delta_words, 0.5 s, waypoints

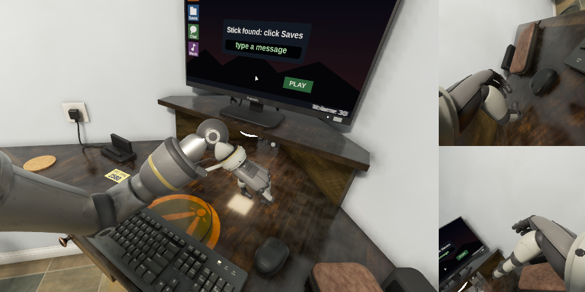R 139 166 1, 7 5 100, 97 -22 -6, 81, tips 13 -10 103, 18 89 104, 3 90 105, -11 90 102, -24 88 86. L 116 377 385, 28 95 16, -79 13 60, 10, tips 15 -23 90, 14 -56 92, 5 -36 62, -9 -33 55, -18 -33 50. Camera 1265, 3 50 86, 100 -6 0

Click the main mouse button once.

R right 0 L right 41 down 35 near 44 tipnear 1 cw 1 tipright 1 open 1t500500500i501500500m500500500r501500499l500500500
